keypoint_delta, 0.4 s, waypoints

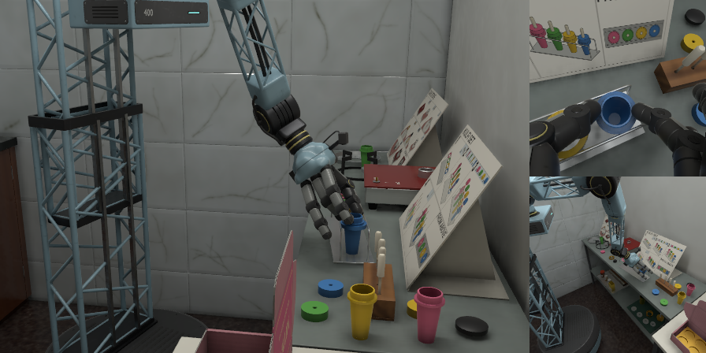R 191 419 1217, 59 74 -32, -46 -2 -89, 36, tips 0 -32 176, 30 95 176, 0 27 178, -30 95 176. Camera 527, 0 27 96, 100 0 0

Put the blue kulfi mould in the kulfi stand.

R501498501501501503496501496t500498500i500500500m500502500r500501500
